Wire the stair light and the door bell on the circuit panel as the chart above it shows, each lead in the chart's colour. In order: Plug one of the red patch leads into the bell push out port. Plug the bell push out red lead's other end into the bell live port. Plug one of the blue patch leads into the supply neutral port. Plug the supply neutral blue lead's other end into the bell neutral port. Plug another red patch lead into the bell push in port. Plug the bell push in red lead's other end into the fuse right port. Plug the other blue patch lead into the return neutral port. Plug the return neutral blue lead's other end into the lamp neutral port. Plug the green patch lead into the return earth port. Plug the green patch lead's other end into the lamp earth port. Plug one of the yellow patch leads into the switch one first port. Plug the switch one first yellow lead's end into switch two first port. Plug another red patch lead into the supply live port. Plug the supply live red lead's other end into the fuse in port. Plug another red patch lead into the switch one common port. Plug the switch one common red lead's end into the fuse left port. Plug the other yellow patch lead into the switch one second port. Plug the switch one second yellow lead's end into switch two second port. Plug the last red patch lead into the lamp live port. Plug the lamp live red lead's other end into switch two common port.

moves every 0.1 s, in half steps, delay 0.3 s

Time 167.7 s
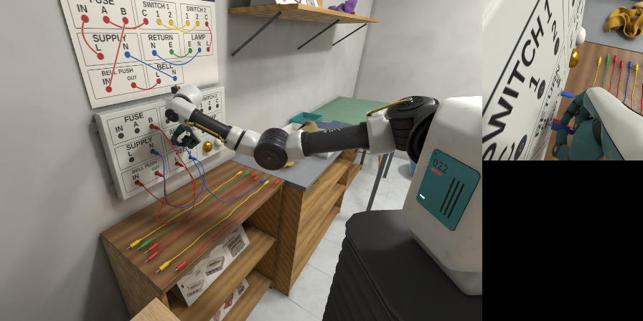C528 R441592457435576496555550567001t517535606i518557608m507545564r490543557l478541552e525570406

R494494503t503518489i504482488m500500499l500501499
R493494505
R491494507
hold
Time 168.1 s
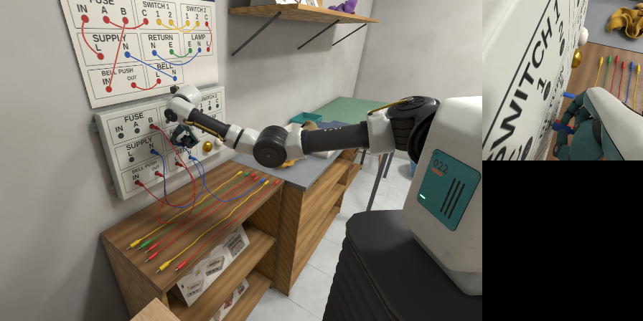C528 R440591458436576495555550567001t517535606i518557608m507545563r490543557l478541552e525568406

R493496505
hold
R496494504
hold
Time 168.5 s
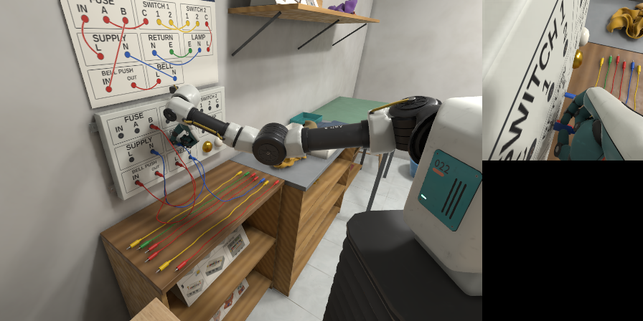C528 R440592458436576495555550566000t515536605i518557609m507545563r490543556l478542551e524566406

hold
Rt506517490i504482487
hold
hold
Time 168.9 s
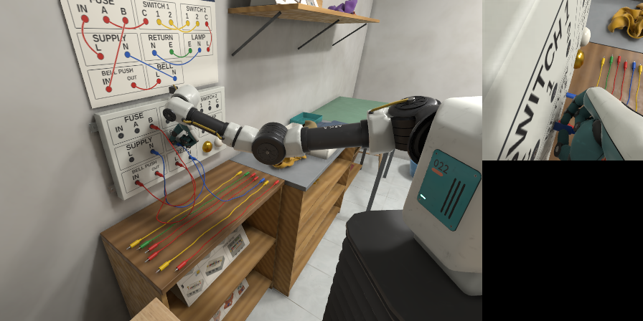C528 R439592459435576495555550567000t515536605i518557609m507545563r490543556l478542551e524566406

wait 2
R506494497t504514493i503485490
R509492493t502505498i501494497
R509492493t499499500i500501500
R509492491t499497501i500503500
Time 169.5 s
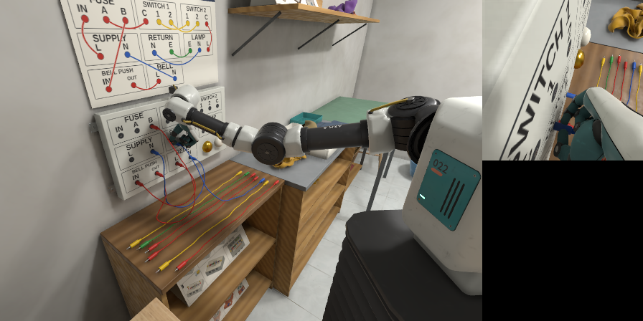C528 R439592459435576495555550567000t516536605i519557609m507545563r490543556l478542551e524566406

R516496486t499496501i500504500
R520500480t499497500
R522504481t500500499
R522502482i499502499m500499505r500498504l500499501
